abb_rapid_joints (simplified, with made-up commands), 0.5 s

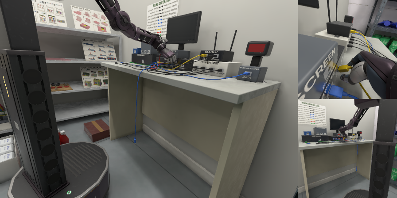R joints 36 7 14 46 -50 -69 127, 566 -405 890, 47 -25 -85, -47 -88 0, 5, tips 13 26 105, 13 51 105, 5 36 62, -8 33 55, -18 33 50. Torso joints 814. Base. Camera -300 -776 939, 80 51 -31, 55 -83 6
MoveAbsJ [36.3,7.0,13.6,45.9,-49.8,-69.1,126.6], v10, fine, tool0;
g_MoveTo 5.4;
Set_thumb [12.8,25.5,104.8];
Set_index [13.3,51.1,104.9];
Set_middle [5.3,36.0,61.8];
Set_ring [-8.2,33.5,55.2];
Set_little [-18.2,33.2,49.6];
Set_torso [814.1];
Set_base [0.0,0.0,0.0];

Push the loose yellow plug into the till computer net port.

MoveAbsJ [35.3,6.8,13.8,47.6,-49.4,-69.4,125.7], v20, fine, tool0;
g_MoveTo 11.9;
Set_thumb [12.8,21.6,104.7];
Set_index [12.4,56.7,105.3];
Set_middle [5.1,36.2,63.5];
Set_ring [-8.3,33.8,54.5];
Set_little [-18.1,33.2,49.6];
Set_base [-0.1,0.1,0.0];
